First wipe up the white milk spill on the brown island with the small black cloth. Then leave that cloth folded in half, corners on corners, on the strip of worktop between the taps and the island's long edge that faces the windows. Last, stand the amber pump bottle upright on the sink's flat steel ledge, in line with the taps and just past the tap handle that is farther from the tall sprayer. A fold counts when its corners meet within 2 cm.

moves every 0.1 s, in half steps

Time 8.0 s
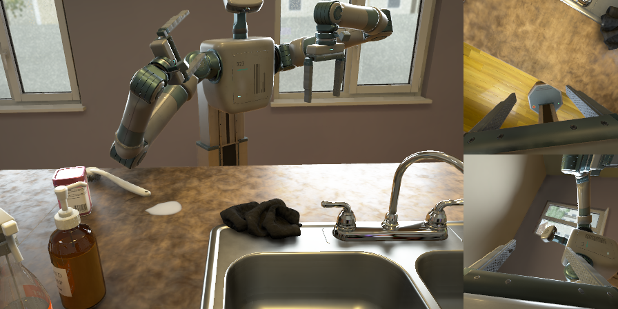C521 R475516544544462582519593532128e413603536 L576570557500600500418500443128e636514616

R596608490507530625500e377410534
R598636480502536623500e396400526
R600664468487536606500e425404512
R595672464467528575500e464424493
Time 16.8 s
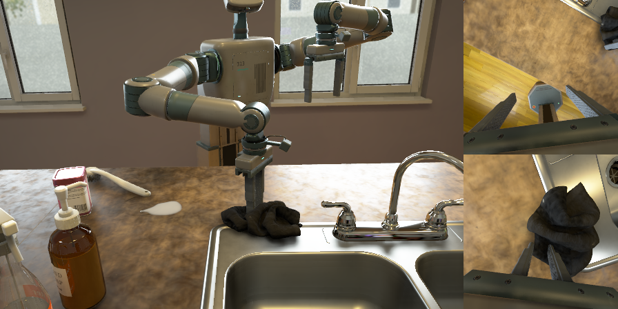C521 R515630479500600500449500414036e436553511 L576570557500600500418500443128e636514616

hold
hold
R501502503500500500490
R501500503500500500490
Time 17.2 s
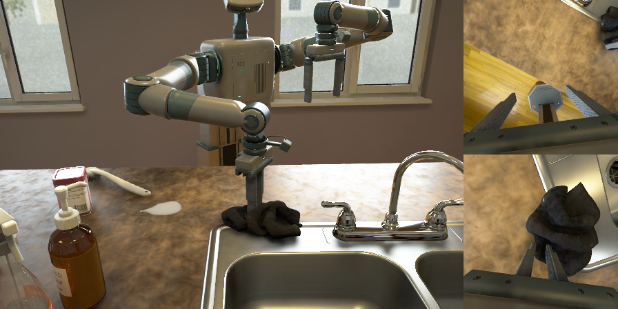C521 R515630479500600500449500414026e436552511 L576570557500600500418500443128e636514616

R501500503500500500497
hold
hold
hold
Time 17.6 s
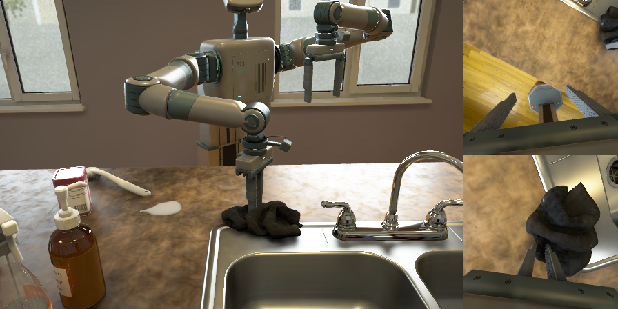C521 R515630479500600500449500414022e437552511 L576570557500600500418500443128e636514616

R499500504500500500490
hold
R499500504500500500497
hold
